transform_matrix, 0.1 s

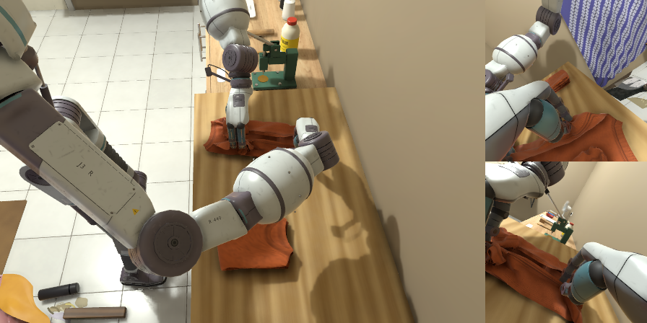R 668 -15 44, 0 26 -97, 21 94 26, 0, tips 23 52 151, 32 68 154, 6 66 153. L 467 9 55, 0 -15 -99, 2 99 -15, 0, tips 21 -52 151, 30 -69 155, 6 -66 153. Base. Camera 438 -731 922, 4 60 -80, 100 -7 0
right matrix: -0.978 0.207 -0.002 0.668 0.200 0.944 0.262 -0.015 0.056 0.256 -0.965 0.044; gripper: 0.000; thumb: 0.023 0.052 0.151; index: 0.032 0.068 0.154; middle: 0.006 0.066 0.153
left matrix: -1.000 0.022 0.001 0.467 0.021 0.989 -0.148 0.009 -0.004 -0.148 -0.989 0.055; gripper: 0.000; thumb: 0.021 -0.052 0.151; index: 0.030 -0.069 0.155; middle: 0.006 -0.066 0.153
base: 0.000 0.000 0.000

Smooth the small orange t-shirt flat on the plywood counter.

right matrix: -0.978 0.207 -0.005 0.665 0.198 0.944 0.263 -0.026 0.059 0.256 -0.965 0.043; thumb: 0.025 0.075 0.141; index: 0.029 0.051 0.146; middle: 0.007 0.059 0.149
left matrix: -0.999 0.033 0.000 0.465 0.033 0.989 -0.146 -0.003 -0.005 -0.146 -0.989 0.058; thumb: 0.025 -0.076 0.141; index: 0.029 -0.049 0.146; middle: 0.006 -0.060 0.150
